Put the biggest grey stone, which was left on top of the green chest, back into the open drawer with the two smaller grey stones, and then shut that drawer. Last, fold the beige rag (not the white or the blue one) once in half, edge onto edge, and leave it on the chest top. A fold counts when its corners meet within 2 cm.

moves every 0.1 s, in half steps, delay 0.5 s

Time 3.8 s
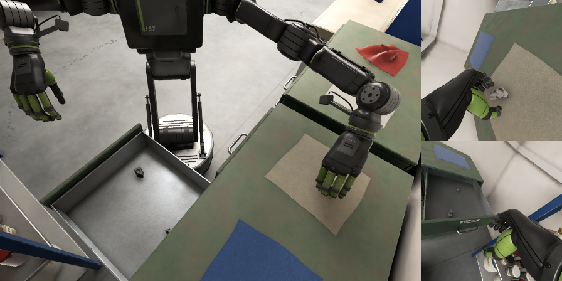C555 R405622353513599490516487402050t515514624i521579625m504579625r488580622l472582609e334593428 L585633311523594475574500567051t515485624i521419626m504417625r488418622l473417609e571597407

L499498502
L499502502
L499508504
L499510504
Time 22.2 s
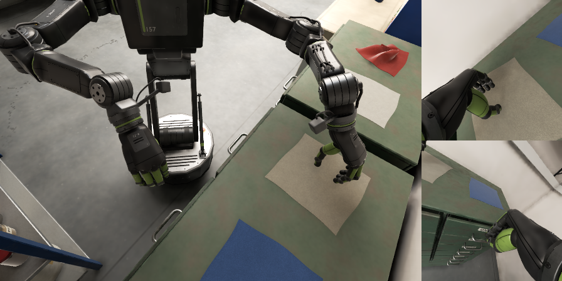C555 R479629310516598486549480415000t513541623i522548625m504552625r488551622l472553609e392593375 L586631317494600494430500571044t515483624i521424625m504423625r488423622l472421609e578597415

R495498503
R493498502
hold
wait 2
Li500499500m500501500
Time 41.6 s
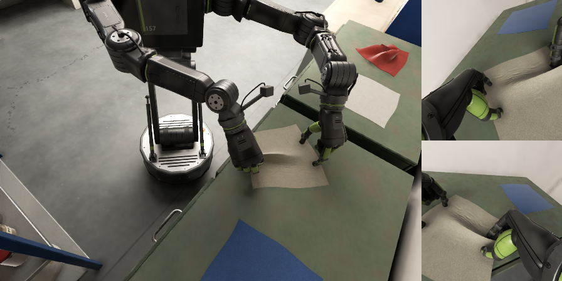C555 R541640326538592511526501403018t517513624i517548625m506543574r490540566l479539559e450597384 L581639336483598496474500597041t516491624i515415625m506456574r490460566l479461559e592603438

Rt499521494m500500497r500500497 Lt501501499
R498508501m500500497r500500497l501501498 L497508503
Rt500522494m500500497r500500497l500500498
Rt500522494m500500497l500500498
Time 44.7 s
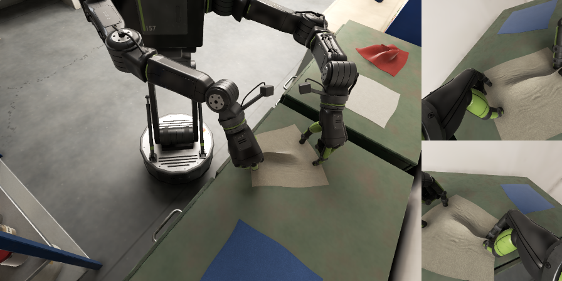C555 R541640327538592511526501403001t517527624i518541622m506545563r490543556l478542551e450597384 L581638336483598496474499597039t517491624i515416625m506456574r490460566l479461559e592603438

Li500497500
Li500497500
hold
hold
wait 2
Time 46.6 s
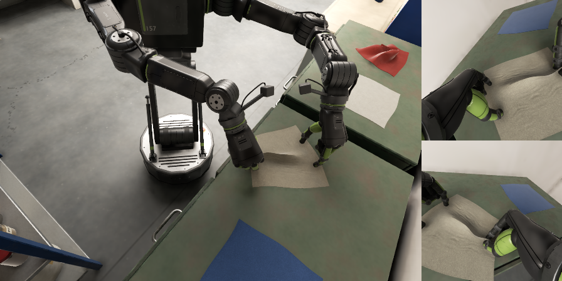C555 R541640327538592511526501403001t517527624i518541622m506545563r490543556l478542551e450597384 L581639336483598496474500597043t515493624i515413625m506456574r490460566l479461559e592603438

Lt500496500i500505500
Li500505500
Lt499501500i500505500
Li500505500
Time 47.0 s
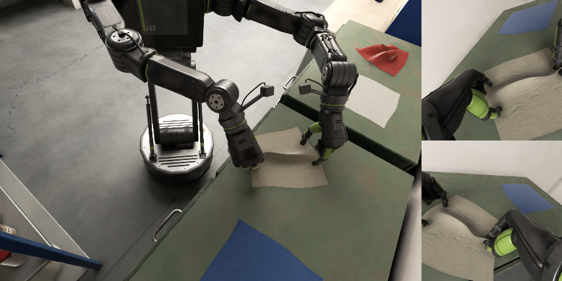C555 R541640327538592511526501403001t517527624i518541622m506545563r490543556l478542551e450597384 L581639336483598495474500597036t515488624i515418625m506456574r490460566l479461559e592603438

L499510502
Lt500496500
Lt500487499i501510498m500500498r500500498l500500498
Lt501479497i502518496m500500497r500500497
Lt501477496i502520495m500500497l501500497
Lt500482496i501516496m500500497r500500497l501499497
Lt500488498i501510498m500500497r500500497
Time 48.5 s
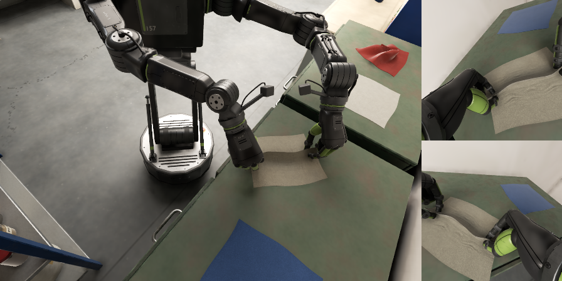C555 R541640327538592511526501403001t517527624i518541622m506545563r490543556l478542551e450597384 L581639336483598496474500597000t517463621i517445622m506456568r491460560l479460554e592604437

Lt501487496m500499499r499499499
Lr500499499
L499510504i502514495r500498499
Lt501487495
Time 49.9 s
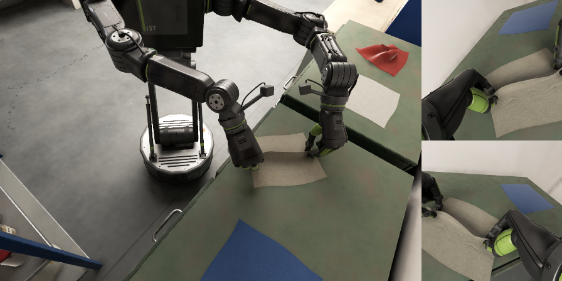C555 R541640327538592511526501403001t517527624i518541622m506545563r490543556l478542551e450597384 L581639336483598495474500597000t517462622i518446624m506455563r490457556l478458551e592604438

R496450460469504494500 L500454452469504494500
R496458451467506493500 L500462446465504493500t500483493
R497464450467506493500 L497466439465506493500
R494466451469504494500 L497468441469506494500t502483494
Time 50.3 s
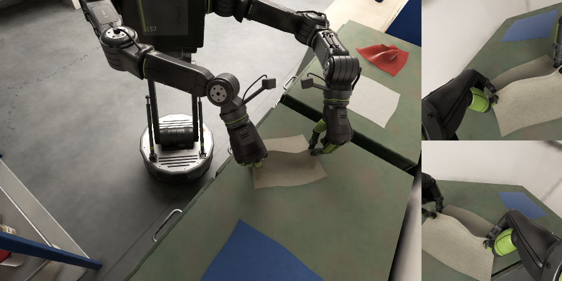C555 R542632324539592502526491404001t517527624i519542622m506545563r490543556l478542551e447593383 L582632334485598487474509596000t518462623i521447624m506455563r490457556l478458551e592602439

R495470457473504493500 L496472451472504495500
R494478467479504494500 L497478464479502494500
R496486482486502496500 L496484476486502496500i497516493
R495494497492502498500 L498492493492500498500
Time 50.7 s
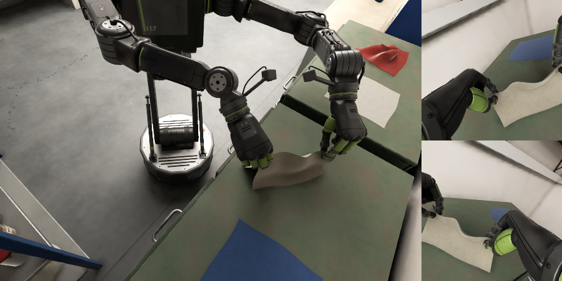C555 R542622314543588481522469407001t517528624i519544623m506545563r490543556l478542551e447589383 L582621323488593466478531592000t515461623i523449624m506455563r490457556l478458551e591603436

R495504511 L496502509t505484494i499517492
R491516527 L493516527498500499500i504519492e512504526
R488528546 L488526544t508483494e519502544
R485536558 L487534557i504519491
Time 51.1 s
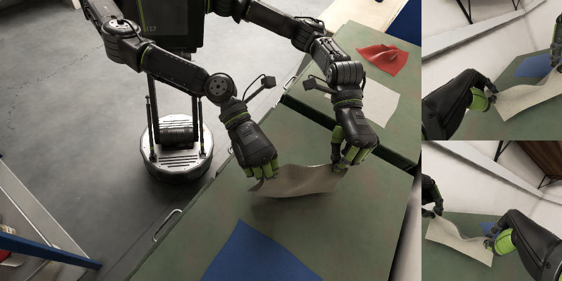C555 R542616304546581463518451415001t517528624i519544623m506545563r490543556l478542551e450589384 L581616311490585449483549585000t513459622i523449624m506455563r490457556l478458551e589605431

R486540560i500493497 L488538561t508482493i504519491
R488538553t500511497i501490496e478530488 L490534553
R492526537t499510497i501492496e486534492 L490524539
R494512521t500508498i501494498e494526498 L492514523e503504511
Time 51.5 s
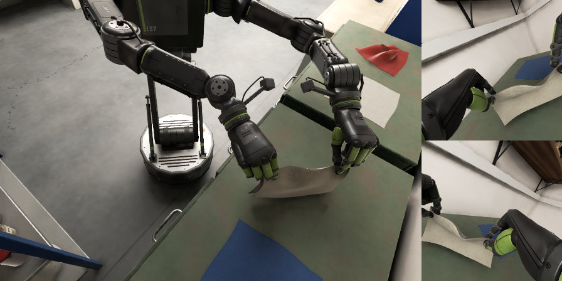C555 R541617305546579460517448416001t517528624i519544623m506545563r490543556l478542551e447589383 L581616312491583446483553583000t509459622i517448625m506455563r490457556l478458551e589606433

R496502509 Le501494502
hold
hold
hold
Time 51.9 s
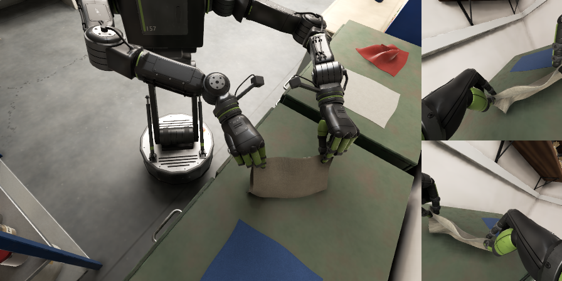C555 R539625316546579459516447417001t516528624i518543623m506545563r490543556l478542551e439592379 L580624323491583445483553583000t509459623i517449625m506455563r490457556l478458551e594607445

hold
hold
L497496503
hold
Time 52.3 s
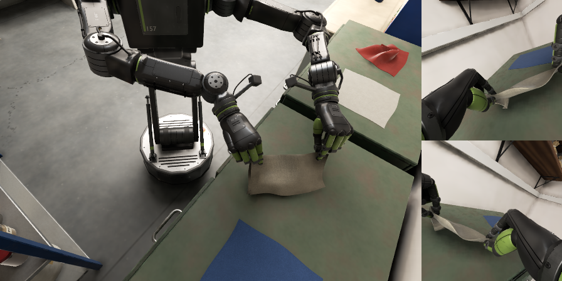C555 R539627319546579460516448416001t516528624i518543623m506545563r490543556l478542551e437596378 L579626326491583446483553583000t509459623i517449625m506455563r490457556l478458551e595606448

L497496503
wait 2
R497492495498500499500 L499490496
R498484483496500499500 L502482484496500499500
R502472468494500498500 L505470466494500498500
R504460453490500497500 L506460452490500497500
R506454448488500499500 L506454446488500499500
R503456449490500499500 L507456448490500499500
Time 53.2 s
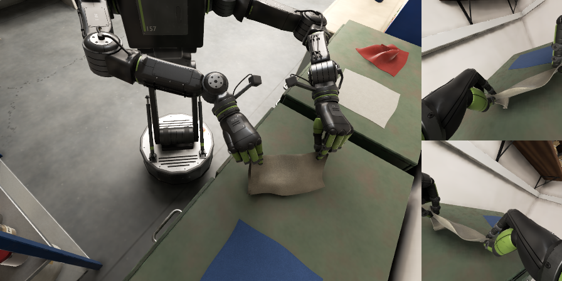C555 R539627319546579460517448416001t516528624i518543623m506545563r490543556l478542551e437595378 L579626326491583446483553583000t509459623i517449625m506455563r490457556l478458551e595606448

R501464463492500498500t500511497i501492496 L506464462492500498500
R499476479494500498500t500509498i501495498 L504476478
R498488493496500499500 L500486492496500499500
hold
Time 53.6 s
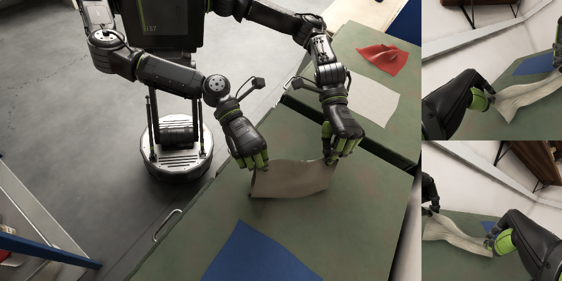C555 R540620310547576455516443419001t516528624i518543623m506545563r490543556l478542551e440594379 L581620318491581441484557581000t509460623i517449625m506455563r490457556l478458551e593606442

hold
hold
R495498503
hold
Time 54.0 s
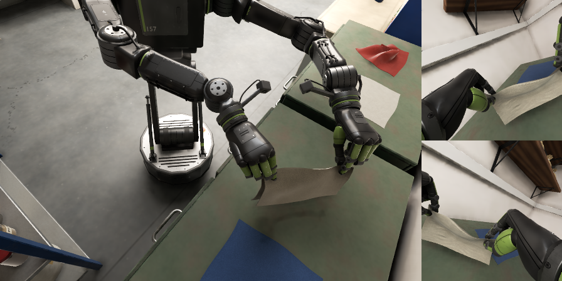C555 R541614302547574452516439422001t516528624i519543623m506545563r490543556l478542551e447592382 L582613310492578438485561578000t509460623i517449625m506455563r490457556l478458551e590606434

L495498503
hold
L495498503
hold
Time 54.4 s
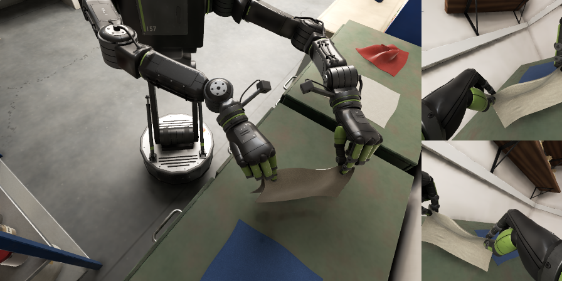C555 R541614302547574452516439422001t516528624i518543623m506545563r490543556l478542551e447592382 L582613310492577437485561578000t509460623i517449625m506455563r490457556l478458551e590606434

hold
hold
hold
hold
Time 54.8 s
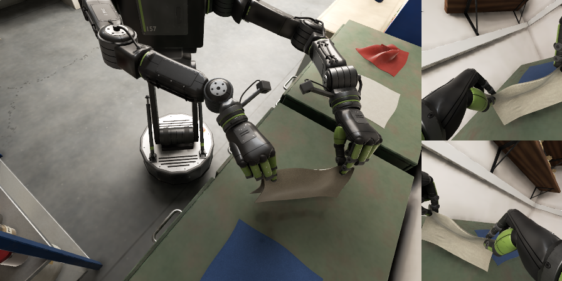C555 R541614302547574452516439422001t516528624i518543623m506545563r490543556l478542551e446592382 L582613310492577437485561578000t509460623i517449625m506455563r490457556l478458551e590606434

hold
hold
hold
hold
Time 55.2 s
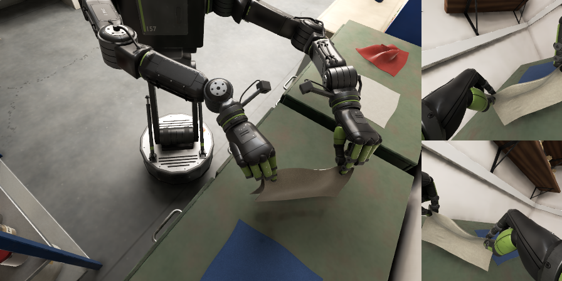C555 R541614302547574452516439422001t516528624i518543623m506545563r490543556l478542551e446592382 L582613310492577437485561578000t509460623i517449625m506455563r490457556l478458551e590606434

hold
hold
hold
hold
hold
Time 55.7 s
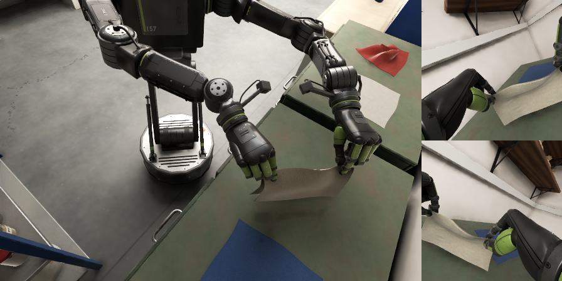C555 R541614302547574452516439422001t516528624i518543623m506545563r490543556l478542551e446592382 L582613310492577437485561578000t509460623i517449625m506455563r490457556l478458551e590606434

R495504503 L497504503
R495514505 L497512503
R494528509502500501500 L498526508502500501500
R494534515504500501500 L496532514504500501500
R490528528504500501500 L494528530504500499500
R488520544506500500500 L490518545506500500500
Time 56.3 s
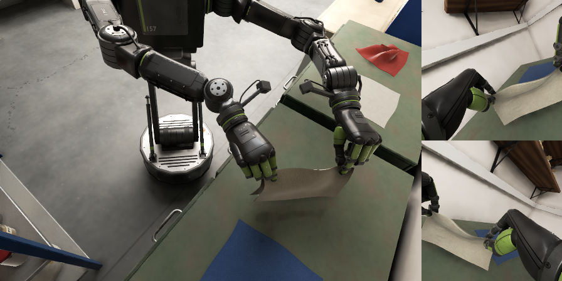C555 R541614302547574452516439422001t516528624i518543623m506545563r490543556l478542551e446592382 L582613310492577437485561578000t509460623i517449625m506455563r490457556l478458551e590606434

R486514552506500500500 L488514553506500502500
R488514555506500502500 L488512555506500502500
R489516551506500502500 L489516551506500502500
R490518545506500502500 L490518545506500502500
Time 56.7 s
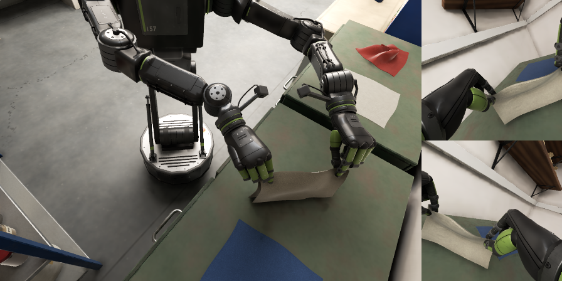C555 R540621304547575453516440421001t516528624i518543623m506545563r490543556l478542551e444595381 L582620311491579439484560579000t509460623i517449625m506455563r490457556l478458551e591608437

R491514533 L491514533
R494508521502500501500 L494506521502500499500
R495502511 L495502511
R497498505502500501500
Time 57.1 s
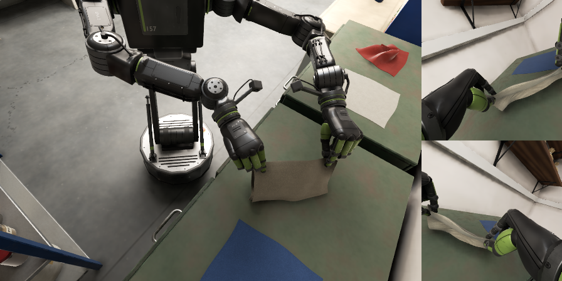C555 R538625315546577456516444419001t516528624i518543623m506545563r490543556l478542551e437595378 L581624322491581442484556581000t509460623i517449625m506455563r490457556l478458551e594607447

hold
R498496501
hold
hold
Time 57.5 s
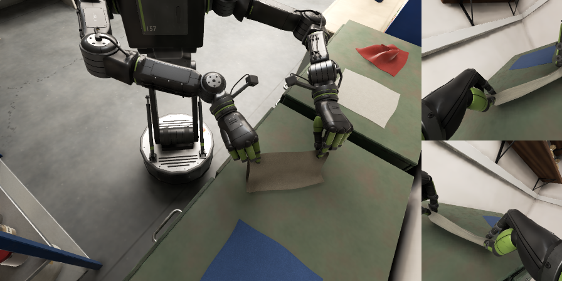C555 R537628321546578457516445418001t516528624i518543623m506545563r490543556l478542551e436596378 L580627328491582444484554582000t509459623i517449625m506455563r490457556l478458551e595607451

R496500507 L496502507
R494506515 L496508515
R493516527 L493516527
R492524537e498506499 L492522537
R494530540498500499500e504490501 L492528539
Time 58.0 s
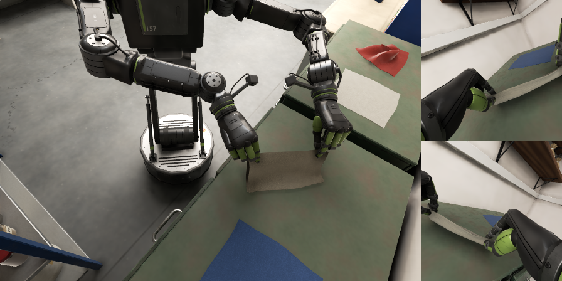C555 R537628321546579458517446417001t516528624i518543623m506545563r490543556l478542551e435596377 L580627328491582444484554582000t509459623i517449625m506455563r490457556l478458551e595607451

R493530535e508472502 L493530535498500499500
R493524525498500499500e512476503 L491528525
R494512515t500509498i501493497e512484503 L493514517498502499500
R496506509t500508498i501494498e510494503
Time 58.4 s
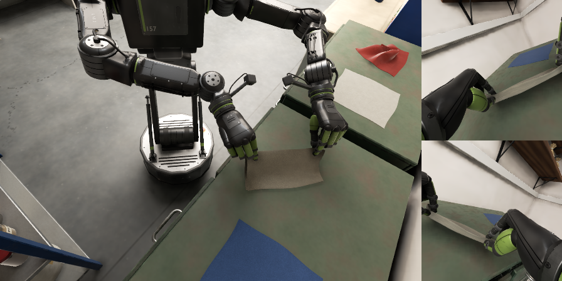C555 R537630325546578458516446417001t516528624i518543623m506545563r490543556l478542551e434597377 L579630332491582444484554582000t509459623i517449625m506455563r490457556l478458551e596606454

Re508498502
hold
L497498503
R498496501
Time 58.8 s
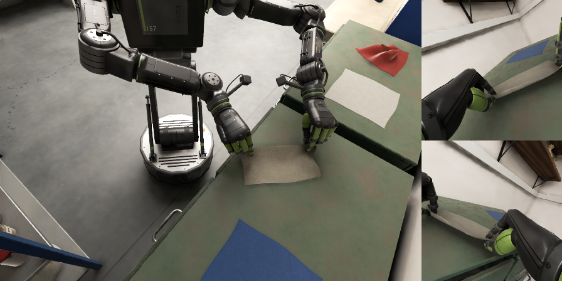C555 R536636331546577457516445418001t516528624i518543623m506545563r490543556l478542551e435593377 L578636338491582443484555582000t509459623i517449625m506455563r490457556l478458551e597606460

hold
hold
R494494507502500501500 L499494504502500501500
R491490510504502499500t500505498i499502500m500500501r500499501l501499501e492506498 L500490506504500501500t507489496i502511495m500500502r500501501l500500501
R490488514506502500500t500496500i497519504m500499506r500498504l501497503e490510497 L502484509506500500500t506507501i499492500m500501505r500502504l500501503e500496500
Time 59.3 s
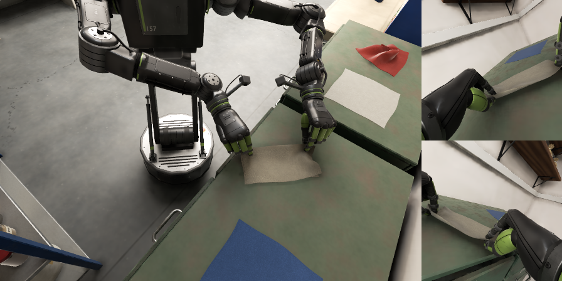C555 R536637331546578457516445418001t516528624i519543623m506545563r490543556l478542551e435592377 L578636339491582443484555582000t509459623i517449625m506455563r490457556l478458551e597606461

R490490516506502500500t499488500i496529503m500498508r500499506l501498507e490510497 L502482509509502498500t506523502i498476501m500501509r500501506l500501505e502488501
R488488515506502500500t500486501i497533503m500500506r500498508l500499504e492508498 L502482509511502499500t506526502i498472501m500501505r500502508l501502507e502482499
R490486516508502500500i498525499m500500506l500499503e491508496 L504476509510502501500t502521501
R486478513510502501500t500495500i499513499m500501503l500500502e487508494 L513466507514502502500t501509500m500500502l501501503
R480466507514500502500r500500502e481502493 L522450502518500503500t500503500i500498500m500500504r500500502l500500501
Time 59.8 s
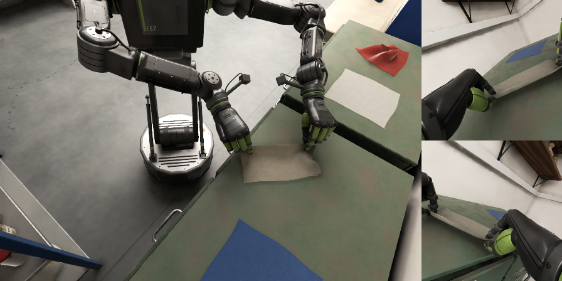C555 R535636332546578458516446417001t516528624i519543623m506545563r490543556l478542551e434592377 L578636339490582444484554583000t509460623i517449625m506455563r490457556l478458551e597605461

R468446496522500504500m500500501l500500502e471478492 L529434499524500504500l500500501e500496484
R460424487526500503500 L535422499526500505500e495496455
R458418487528500503500 L532428498526502505500
R462424488526500505500 L527438499522502504500
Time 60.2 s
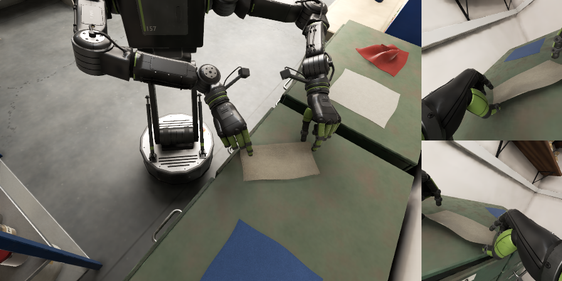C555 R533634336545581462514452414030t515515625i515577626m506544572r490540565l478539557e431594376 L580632341490587452486547587031t515485625i515421626m506456570r490460565l479461558e597601461

R471446492518500503500 L520458501516500502500
R483466495512500501500 L512474503510500501500
R492484500 L503486503
hold
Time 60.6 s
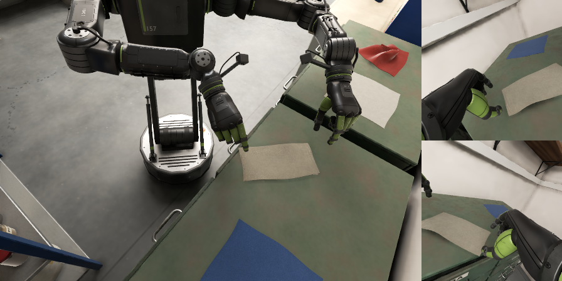C555 R527624335544586474515464408032t515514624i515579626m506544574r490540566l478539559e425589375 L586620341488593465485533593033t515486625i515420626m506456574r490460566l478461559e597600456

hold
R496498501 L498496501
hold
hold
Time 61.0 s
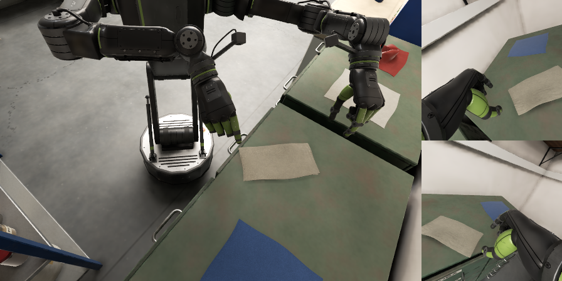C555 R522612333542590487515478404032t515514624i515579626m506544574r490540566l478539559e421582375 L591611341485596477485521597033t515486625i515420626m506456574r490460566l478461560e595598447

hold
L498496501
hold
hold
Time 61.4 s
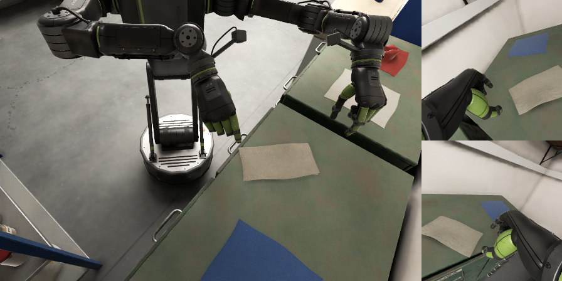C555 R521612333542590487515479403032t515514624i515579626m506544574r490540566l478539559e421581375 L591610341486596477485520597033t515486625i515420626m506456574r490460566l478461560e595598447

hold
hold
hold
hold
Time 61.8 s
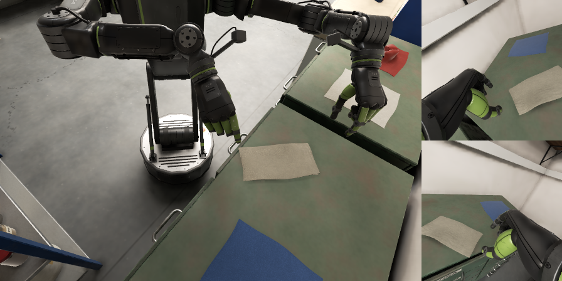C555 R521612333542590487515479403032t515514624i515579626m506544574r490540566l478539559e421581375 L591610341486596477485520597033t515486625i515420626m506456574r490460566l478461560e595598447

hold
hold
hold
hold
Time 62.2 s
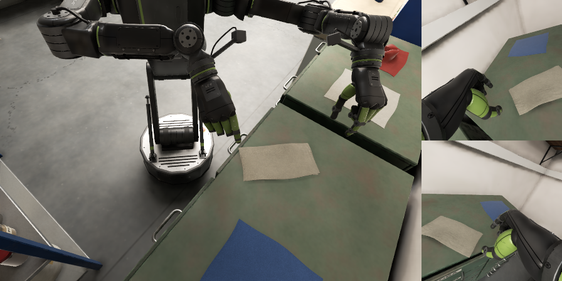C555 R521612333542590487515479403032t515514624i515579626m506544574r490540566l478539559e421581375 L591610341486596477485520597033t515486625i515420626m506456574r490460566l478461560e595598447

done
